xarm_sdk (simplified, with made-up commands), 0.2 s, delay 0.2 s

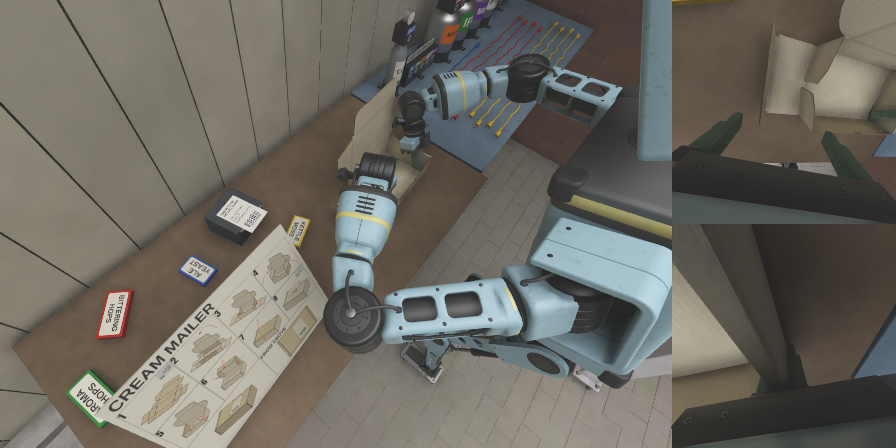R 486 -120 26, -40 -6 -91, 15 -99 0, 9. L 437 190 128, 3 -25 -97, 10 -96 26, 110. Base. Camera 206 652 858, 31 -41 -86, -71 -70 7
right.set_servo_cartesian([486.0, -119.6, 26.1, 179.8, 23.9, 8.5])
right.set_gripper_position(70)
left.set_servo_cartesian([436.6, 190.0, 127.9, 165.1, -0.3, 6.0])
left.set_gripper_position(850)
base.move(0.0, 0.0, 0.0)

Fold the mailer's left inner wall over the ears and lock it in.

right.set_servo_cartesian([483.9, -122.9, 20.0, 179.4, 26.1, 7.9])
right.set_gripper_position(38)
left.set_servo_cartesian([437.5, 188.4, 119.2, 164.9, 0.4, 8.1])
base.move(-0.1, 0.0, 0.0)
